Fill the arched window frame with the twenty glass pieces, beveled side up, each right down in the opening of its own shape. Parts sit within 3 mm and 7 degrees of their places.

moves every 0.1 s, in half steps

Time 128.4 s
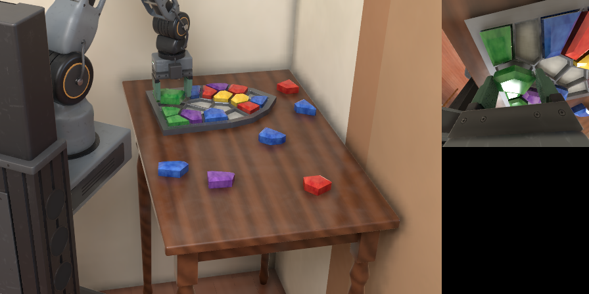C530 R477714685500600500596500527069e446596642

R501508498
R500508500
R500508500
R500508500
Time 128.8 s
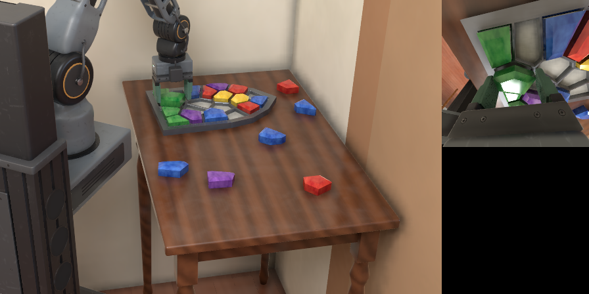C530 R477716685500600500596500527069e447597643

R500508500
R500508500
R500508500
R500508500
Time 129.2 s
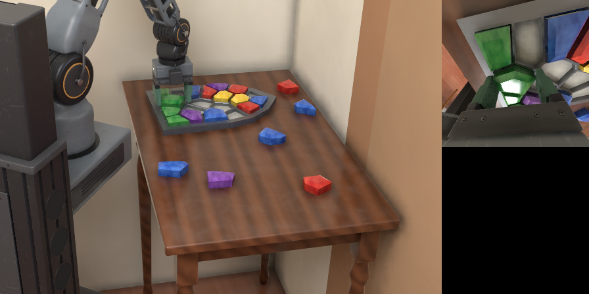C530 R477718685500600500596500527069e448598644

R500508500
R500508500
R500506500
R500504500
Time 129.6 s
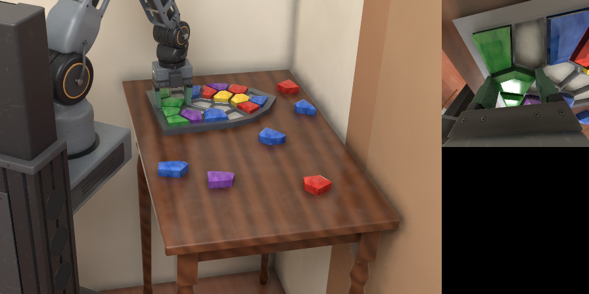C530 R477719685500600500596500527069e448599645

R500504500500500500510
R500504500500500500504
hold
hold
